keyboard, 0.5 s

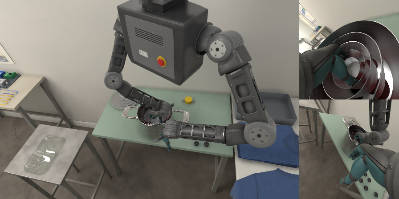R -14 956 593, 6 99 -16, -31 17 93, 79, tips 15 0 124, 21 93 125, 4 94 126, -12 94 122. L -76 1091 872, 1 100 -2, 73 -2 -68, 56, tips 15 2 125, 15 -94 126, 6 -45 63, -10 -43 56. Base. Camera 1171, -8 71 70, 99 11 0

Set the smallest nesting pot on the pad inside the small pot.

R> x1 L> r24 x3 thumb 0 -5 1 index 0 6 1 middle 0 1 9 ring 0 3 9
